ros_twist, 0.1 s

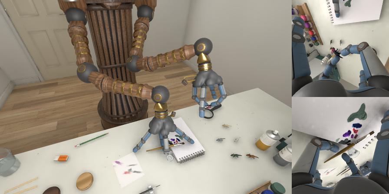R 903 42 13, 39 -3 -92, 89 -24 39, 19, tips 0 -19 163, 144 0 159, 0 20 163, -143 0 160. L 854 299 180, 51 4 -86, -69 -57 -44, 12, tips 0 15 163, 132 0 168, 0 -17 163, -132 0 168. Camera 1200 -172 650, -71 27 -65, 35 94 1

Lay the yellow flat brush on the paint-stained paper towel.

right_twist: {linear: {x: 0.000, y: 0.000, z: 0.000}, angular: {x: 0.00, y: 0.00, z: 0.00}}
right_gripper: {position: 0.011}
right_thumb: {thumb_x: 0.000, thumb_y: 0.023, thumb_z: 0.000}
right_index: {index_x: 0.000, index_y: 0.000, index_z: 0.000}
right_middle: {middle_x: 0.000, middle_y: -0.017, middle_z: 0.002}
right_ring: {ring_x: 0.000, ring_y: 0.000, ring_z: 0.000}
left_twist: {linear: {x: 0.000, y: 0.000, z: 0.000}, angular: {x: 0.00, y: 0.00, z: 0.00}}
left_gripper: {position: 0.000}
left_thumb: {thumb_x: 0.000, thumb_y: 0.000, thumb_z: 0.000}
left_index: {index_x: 0.000, index_y: 0.000, index_z: 0.000}
left_middle: {middle_x: 0.000, middle_y: 0.000, middle_z: 0.000}
left_ring: {ring_x: 0.000, ring_y: 0.000, ring_z: 0.000}
